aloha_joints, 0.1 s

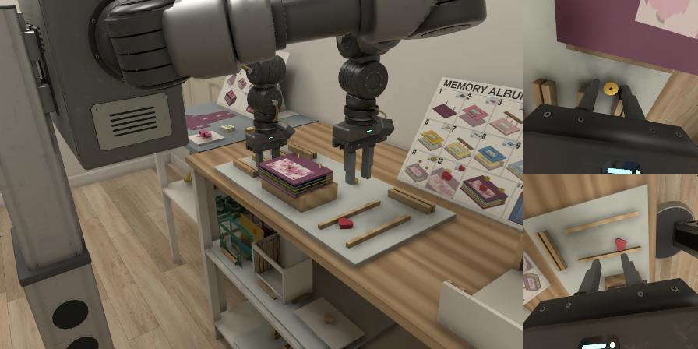R joints 98 33 -111 112 -72 0 78, 479 -235 133, 0 0 -100, -100 0 0, 36. L joints 87 13 -116 99 -64 -7 85, 471 110 29, 0 0 -100, -100 1 0, 40. Torso joints 788. Base. Camera -115 -812 512, 47 78 -41, 84 -54 -5
[1.518, 0.225, -2.028, 1.726, -1.112, -0.119, 1.478, 0.36, 1.718, 0.581, -1.944, 1.957, -1.255, 0.005, 1.358, 0.33, 0.788, 0.000, 0.000, 0.000]

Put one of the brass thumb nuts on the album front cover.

[1.518, 0.226, -2.027, 1.728, -1.112, -0.121, 1.484, 0.36, 1.719, 0.580, -1.944, 1.957, -1.255, 0.005, 1.358, 0.33, 0.788, 0.000, 0.000, 0.000]
